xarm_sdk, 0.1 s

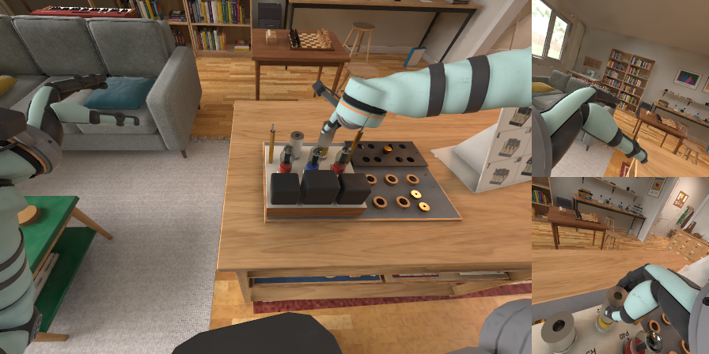R 555 -275 171, 37 24 -90, 54 -84 -1, 30, tips 12 17 104, 18 60 105, 3 61 105. L 491 150 325, 59 -75 -30, -81 -53 -25, 81, tips 13 10 103, 18 -89 104, 3 -89 105. Base. Camera 156 -17 512, 61 -14 -78, -19 -98 3
right.set_servo_cartesian([554.9, -275.2, 170.9, -179.6, -26.0, 32.6])
right.set_gripper_position(319)
right.move_thumb(12.3, 17.5, 104.4)
right.move_index(17.8, 59.9, 104.9)
right.move_middle(3.0, 60.8, 104.9)
left.set_servo_cartesian([490.8, 149.9, 324.5, -141.1, -67.0, -93.3])
left.set_gripper_position(850)
left.move_thumb(12.7, 10.3, 103.3)
left.move_index(17.8, -89.0, 104.3)
left.move_middle(3.4, -89.5, 105.3)
base.move(0.0, 0.0, 0.0)

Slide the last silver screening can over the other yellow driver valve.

right.set_servo_cartesian([554.0, -274.9, 153.1, -179.5, -26.0, 32.6])
right.set_gripper_position(164)
right.move_thumb(13.9, 30.5, 101.5)
right.move_index(17.4, 51.5, 103.0)
right.move_middle(3.2, 56.1, 103.7)
left.set_servo_cartesian([490.5, 149.7, 324.7, -141.1, -67.0, -93.4])
